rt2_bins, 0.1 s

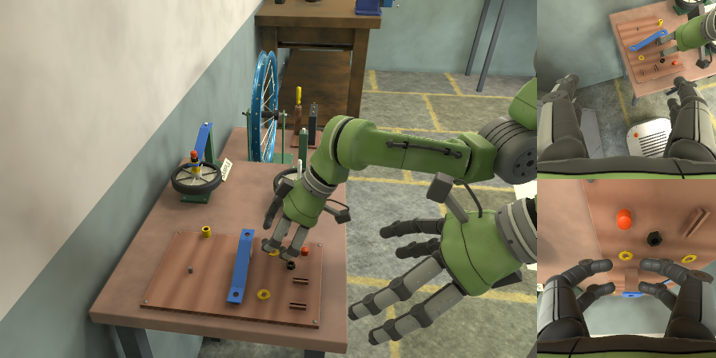R 514 -75 800, 50 5 -87, -11 99 0, 32, tips 19 -24 130, 18 24 130, -18 24 131, -18 -24 131. L 341 134 957, 69 -17 -70, -28 -96 -5, 126, tips 18 74 147, 18 -74 147, -18 -74 147, -18 74 147. Base. Camera 420 490 1333, 14 -82 -56, -99 -17 -1

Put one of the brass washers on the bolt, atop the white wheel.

0 131 128 123 128 128 128 201 128 130 128 128 126 128 128 126 128 128 131 128 128 128 128 128 128 128 0 128 128 128 128 128 128 128 128 128 128 128 128 128 128 128
